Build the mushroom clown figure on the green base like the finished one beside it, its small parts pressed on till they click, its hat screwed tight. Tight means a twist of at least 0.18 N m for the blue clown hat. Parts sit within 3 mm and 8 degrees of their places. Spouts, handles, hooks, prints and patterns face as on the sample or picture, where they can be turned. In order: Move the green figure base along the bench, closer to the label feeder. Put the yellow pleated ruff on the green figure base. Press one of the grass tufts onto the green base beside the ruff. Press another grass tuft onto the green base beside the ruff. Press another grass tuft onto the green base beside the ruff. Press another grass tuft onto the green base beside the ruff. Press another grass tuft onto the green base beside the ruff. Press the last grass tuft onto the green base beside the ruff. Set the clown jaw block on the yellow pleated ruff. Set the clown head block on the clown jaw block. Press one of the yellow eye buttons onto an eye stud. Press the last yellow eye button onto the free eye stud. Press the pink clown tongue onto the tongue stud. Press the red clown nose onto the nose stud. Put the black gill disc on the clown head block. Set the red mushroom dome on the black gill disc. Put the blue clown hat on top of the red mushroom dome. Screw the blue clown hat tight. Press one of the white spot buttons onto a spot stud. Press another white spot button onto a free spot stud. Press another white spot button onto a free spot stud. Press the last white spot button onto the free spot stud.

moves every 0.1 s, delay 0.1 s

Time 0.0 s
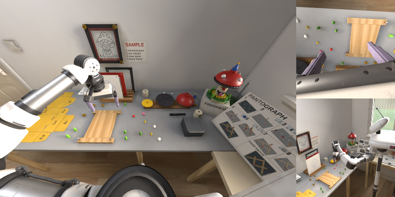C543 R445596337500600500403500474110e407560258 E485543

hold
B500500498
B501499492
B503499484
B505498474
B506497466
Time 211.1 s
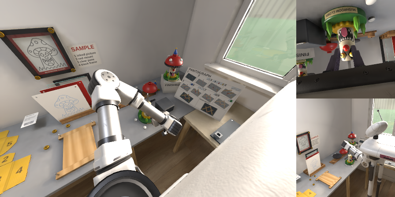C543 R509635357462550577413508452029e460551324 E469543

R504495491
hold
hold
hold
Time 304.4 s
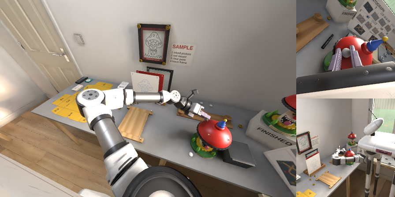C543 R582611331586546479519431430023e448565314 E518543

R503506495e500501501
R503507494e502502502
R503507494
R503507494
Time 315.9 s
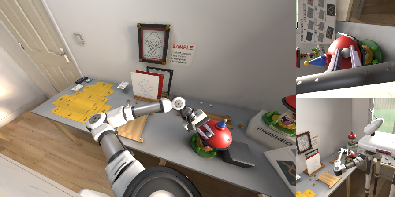C543 R574613305571558459431568476023e446596311 E518543

R499497499499500500510
hold
hold
hold
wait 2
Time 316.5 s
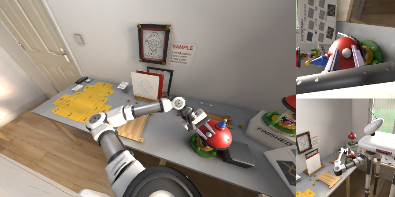C543 R574612305571558459431568476033e446596312 E518543

hold
hold
R491494504500500500505
R483487508
R478481512499497500500
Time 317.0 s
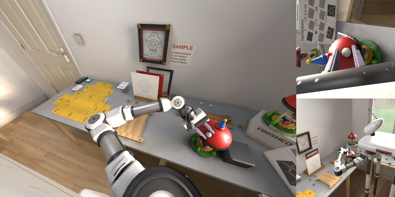C543 R572611306571557459431568475034e445596311 E518543

R480481514497494500500e484492486
R486485521494489501500e487489489
R494490528492485502500
R504496534491483503500
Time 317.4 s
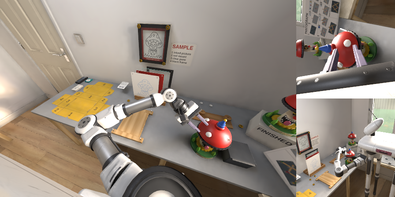C543 R565604313574556463433565465038e439593306 E518543

R510501538491482503500
R516506541491482502500
R519509544491482502500
R523512546491482502500
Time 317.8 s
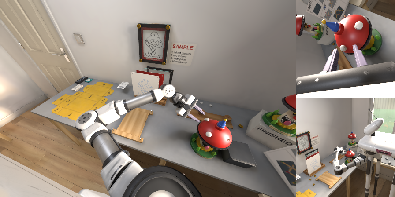C543 R570604328580555475442557442038e440589308 E518543

R525514547491482503500
R527516547491481503500e523485521
R528517548491481503500e526483522
R530518548492481502500e531486523
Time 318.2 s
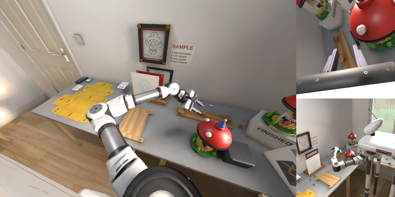C543 R580611347582556488457546422038e448585316 E518543

R531520549492482502500e534489523
R531520548491482502500
R531522548491482503500
R532522547491481503500
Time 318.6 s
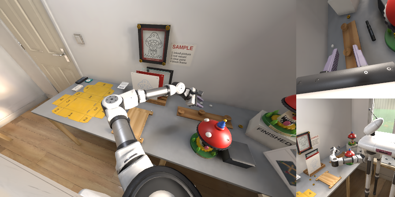C543 R591617363582557499474536410038e462581325 E518543

R532523546492481503500
R532524545492482502500
R531525545492482502500
R531526544491481503500
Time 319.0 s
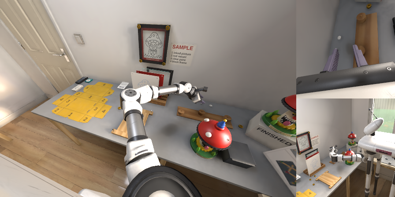C543 R604626382578561512496523403038e479578332 E518543

R530526541491481503500
R529526538492481503500
R526527535492482502500
R523526530492483502500
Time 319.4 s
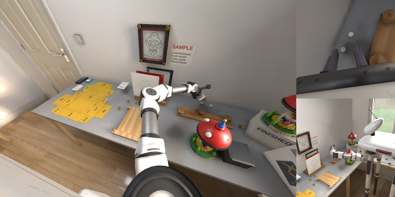C543 R618638400571567524523510403038e501579335 E518543

R518526523492484502500
R512521515494487502500
R507515508496490502500
R503508504498494501500
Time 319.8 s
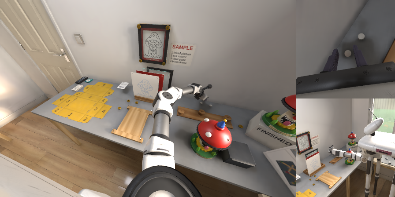C543 R624647408564571530542501409038e519583334 E518543

R501503501
hold
hold
hold
R501508500
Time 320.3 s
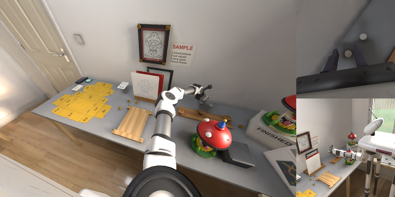C543 R625648409562572531545500411038e521583334 E518543

R503517501
R504524501
R504525502
R502521501
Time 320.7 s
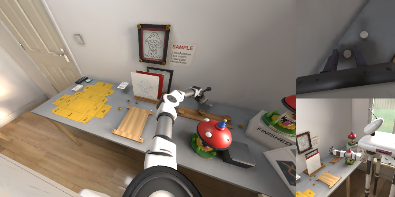C543 R626655409562572531545500411038e524587333 E518543

R501516501
R500508501
hold
hold
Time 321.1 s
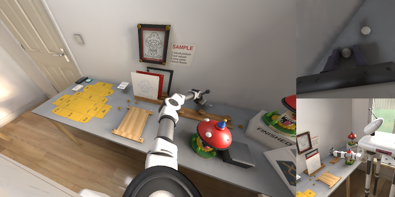C543 R626660409562572531545500411038e527592331 E518543

hold
R500500500500500500462
hold
hold
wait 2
